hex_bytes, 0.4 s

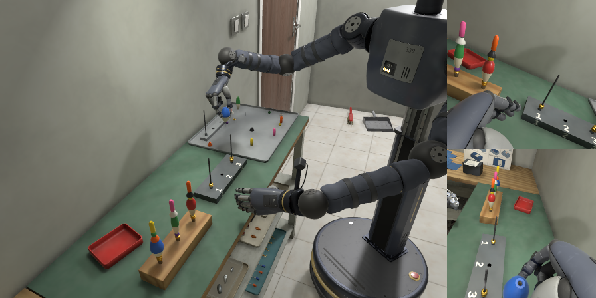R -23 548 1118, 25 93 -28, -73 -2 -68, 19, tips 15 23 124, 15 69 125, 6 45 63, -10 43 56, -22 42 51. L 72 644 763, -9 54 84, 100 4 9, 96, tips 15 12 123, 21 -106 124, 4 -106 125, -12 -107 122, -28 -104 102. Base. Camera 755, -3 54 84, 100 5 0

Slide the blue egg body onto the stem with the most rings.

9E799190E800800800F65800800800800800800800800800800800800800800800800800800800800800000800800800800800800800800800800800800800800800800800800
